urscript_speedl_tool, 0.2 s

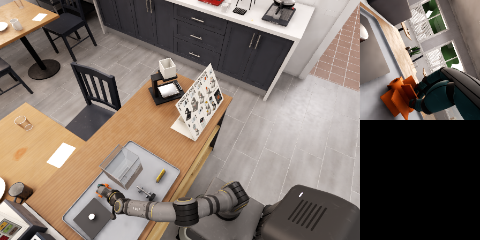R -373 1052 298, -24 86 46, -85 -41 32, 6, tips 13 30 105, 20 48 106, 6 49 106. Base. Camera 1991, 1 82 57, 100 -2 0

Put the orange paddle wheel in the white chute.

speedl(in_tool([0.000, 0.000, 0.000, 0.00, 0.00, 0.00]), a=5)
rq_move(255)
set_thumb([0.000, 0.016, 0.000])
set_index([0.000, -0.010, 0.000])
set_middle([0.000, -0.016, 0.000])
set_base([0.000, 0.000, 0.00])
